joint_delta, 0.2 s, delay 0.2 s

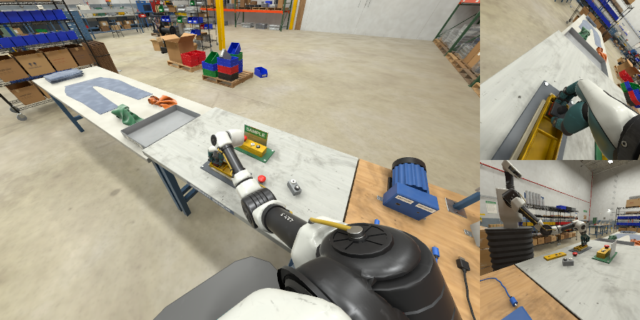R joints 39 6 67 23 -72 -29, 631 -232 41, 2 0 -100, 90 44 2, 23, tips 14 25 124, 23 63 125, 6 64 124, -10 43 56, -22 42 51. Torso joints 423. Base. Head -30 45. Camera 59 -42 649, 61 -35 -71, -50 -87 0

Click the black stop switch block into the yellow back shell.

R497501519498479508485t504537485i498481492m499485493r500500500l501499501 B500500500 E501500
